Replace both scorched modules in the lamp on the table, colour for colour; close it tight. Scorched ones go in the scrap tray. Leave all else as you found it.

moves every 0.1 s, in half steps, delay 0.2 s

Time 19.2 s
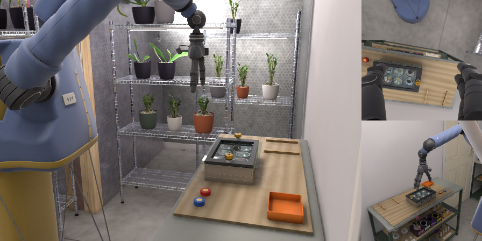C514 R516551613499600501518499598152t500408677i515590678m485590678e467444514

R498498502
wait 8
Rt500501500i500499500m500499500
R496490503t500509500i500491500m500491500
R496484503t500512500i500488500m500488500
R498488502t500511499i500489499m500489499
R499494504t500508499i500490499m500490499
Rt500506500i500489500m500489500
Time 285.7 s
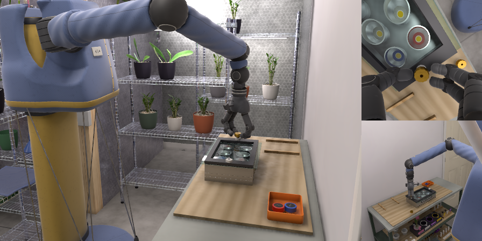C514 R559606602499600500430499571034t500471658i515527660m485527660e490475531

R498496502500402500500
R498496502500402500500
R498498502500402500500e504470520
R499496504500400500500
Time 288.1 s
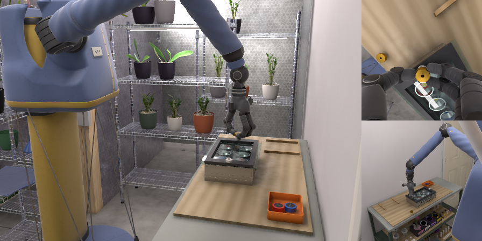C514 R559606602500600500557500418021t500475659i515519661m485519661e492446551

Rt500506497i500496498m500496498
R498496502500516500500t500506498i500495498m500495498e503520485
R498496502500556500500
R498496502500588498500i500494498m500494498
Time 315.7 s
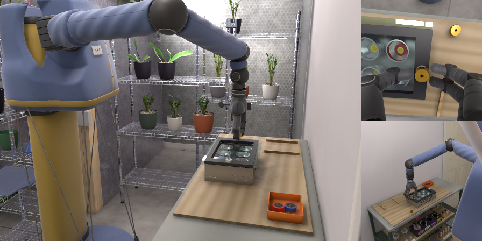C514 R559607602500600500498500600033t500471658i515526660m485527660e490480529

R498496502500404500500
R498496502500402500500
R498498502500402500500
R498496502498402500500e507470521
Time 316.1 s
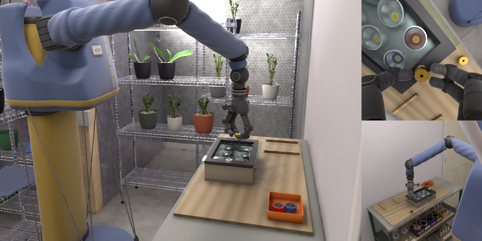C514 R559607602500600500439500579033t500471658i515526660m485527660e491473532

R498496502498404500500
R498496502500408500500e504468520
R498496502500444502500
R498496502500482500500
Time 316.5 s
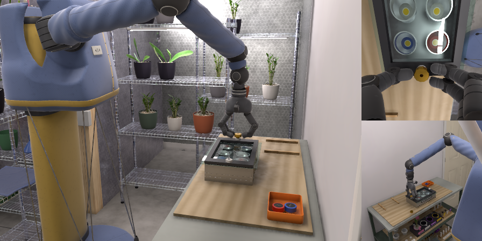C514 R559607602500600500402500518033t500471658i515526660m485527660e491465536

hold
hold
Rt500506500i500496500m500496500
Rt500513500i500488500m500489500
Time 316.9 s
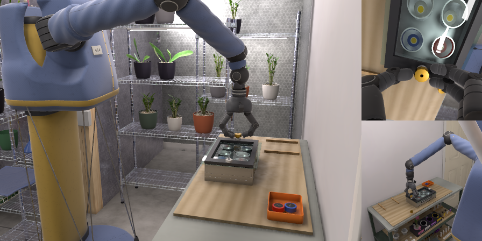C514 R559607602500600500400500509033t500471658i515526660m485527660e491464536

Rm500489500
Rt500500499i500501500m500501500
Rt500503496i500501497m500501498
Rt500509493i500496495m500497496
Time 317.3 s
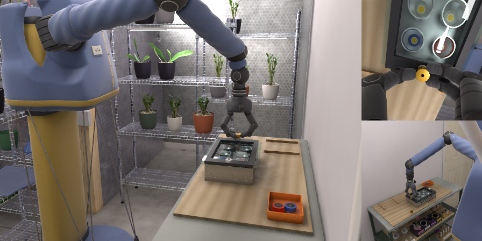C514 R560607602500600500400500510019t500478659i515519661m485519660e491464536

R497498503500506500500t500510494i500494496m500494496
R495498503500542500500t500513494i500492497m500492497
R495496503500580500500i500493498
R495496503500596500500e498538484
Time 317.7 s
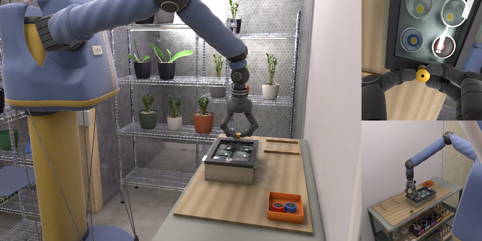C514 R560607602500600500405500531016t500479657i515518657m485518657e491466535

R495496503500600500500i500493498m500494498
R495496503498576498500
R495498503498534500500
R495498505500508500500
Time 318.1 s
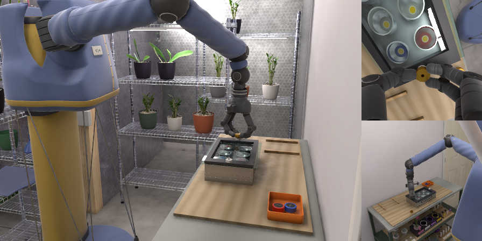C514 R560607602500600500438500578016t500479658i515518658m485518658e491473532

hold
hold
R495498505500528500500
R495498505500568500500e501524494
